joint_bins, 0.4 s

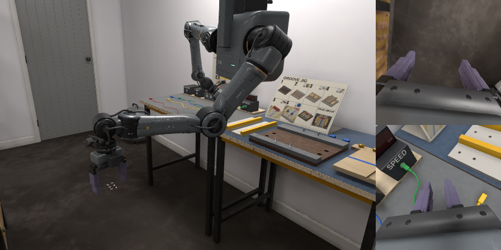R joints -8 105 -89 113 -39 15 113, -186 -492 85, -69 36 -63, 45 89 1, 28. L joints 34 -1 -3 64 11 -98 113, 618 232 42, 0 -1 -100, -86 -51 0, 94. Torso joints 470. Base. Camera 609 1082 527, -29 -90 -32, -95 30 0

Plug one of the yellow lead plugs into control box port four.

138 126 125 113 138 177 163 76 128 128 128 128 128 128 128 255 128 128 128 128
